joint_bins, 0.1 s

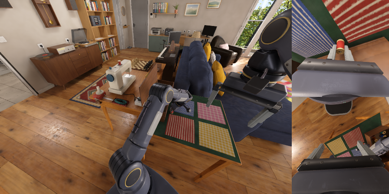R joints -57 30 -17 51 -7 113 39, 377 10 438, 0 0 -100, 0 100 0, 110. L joints -3 54 -8 67 -39 61 98, 617 296 35, 6 34 -94, -98 17 0, 25. Torso joints 403. Base. Head 44 40. Camera 34 60 685, 55 53 -65, 70 -72 0

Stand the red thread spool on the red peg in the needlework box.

128 128 128 129 128 127 128 255 128 126 130 127 127 131 126 48 129 128 128 128 128 128
